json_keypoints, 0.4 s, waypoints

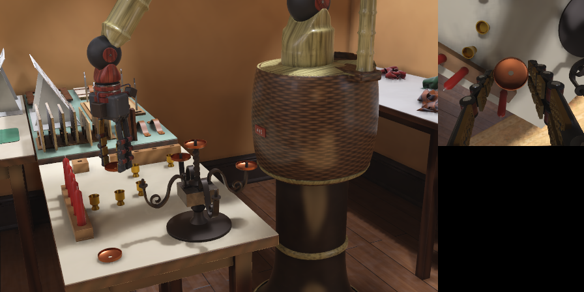R 673 57 929, 0 -1 -100, -54 84 -1, 54. Base. Camera 958 1289 1378, -41 -86 -32, -90 44 -3
{"arm": {"points": [672.6, 58.3, 1049.4, 692.9, 26.0, 929.7, 652.8, 88.3, 929.1]}, "base": [0.0, 0.0, 0.000]}

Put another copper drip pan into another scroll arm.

{"arm": {"points": [660.8, 200.0, 1087.8, 678.5, 172.8, 967.9, 643.5, 227.1, 967.8]}, "base": [-0.1, 0.0, 0.000]}
